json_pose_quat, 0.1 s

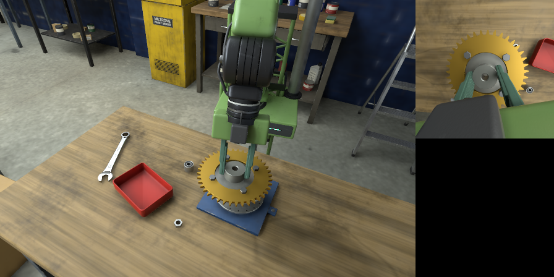R 704 54 184, 30 3 -95, 8 -100 0, 44. Camera 1101 100 617, -74 -20 -64, -28 96 1
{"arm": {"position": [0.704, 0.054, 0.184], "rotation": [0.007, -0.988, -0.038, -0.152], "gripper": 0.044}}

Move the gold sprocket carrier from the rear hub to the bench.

{"arm": {"position": [0.750, 0.048, 0.159], "rotation": [0.006, -0.988, -0.031, -0.153], "gripper": 0.035}}
